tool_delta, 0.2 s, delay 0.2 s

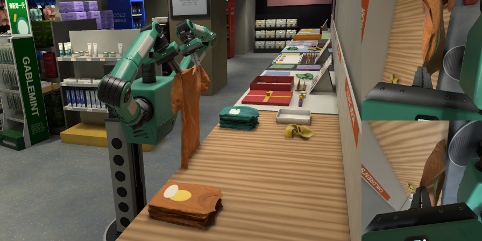R -21 272 1594, 51 84 18, -84 44 31, 4. L 70 286 1844, 27 85 -45, -85 43 31, 3. Base. Camera 727, -1 30 95, 100 5 0

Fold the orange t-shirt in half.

R499500500500500500502 L499500499500500500502 B500500500
